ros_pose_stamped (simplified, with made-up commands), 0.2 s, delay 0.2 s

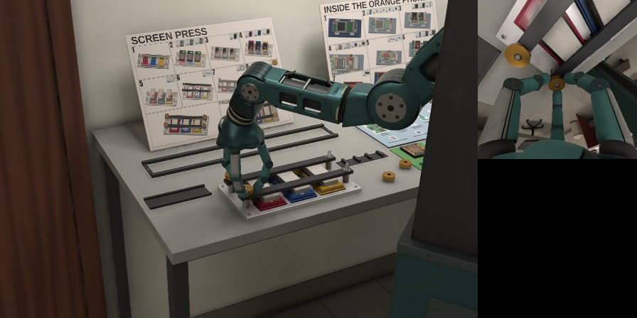R 71 489 923, -6 -17 -98, -34 -92 18, 27, tips 0 -22 153, 19 11 153, -19 11 152. Base. Camera -969 -28 1596, 79 40 -46, 46 -89 1
pose: {position: {x: 0.0712, y: 0.4885, z: 0.9232}, orientation: {x: 0.980, y: -0.174, z: -0.016, w: 0.090}}
gripper: {position: 0.0273}
thumb: {thumb_x: 0.0000, thumb_y: -0.0224, thumb_z: 0.1527}
index: {index_x: 0.0186, index_y: 0.0108, index_z: 0.1526}
middle: {middle_x: -0.0190, middle_y: 0.0110, middle_z: 0.1521}
base: {forward: 0.0000, left: 0.0000, turn_left: 0.000}

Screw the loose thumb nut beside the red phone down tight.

pose: {position: {x: 0.0710, y: 0.4879, z: 0.9234}, orientation: {x: 0.845, y: -0.527, z: -0.049, w: 0.077}}
gripper: {position: 0.0091}
thumb: {thumb_x: 0.0000, thumb_y: -0.0096, thumb_z: 0.1477}
index: {index_x: 0.0060, index_y: 0.0029, index_z: 0.1458}
middle: {middle_x: -0.0072, middle_y: 0.0043, middle_z: 0.1464}
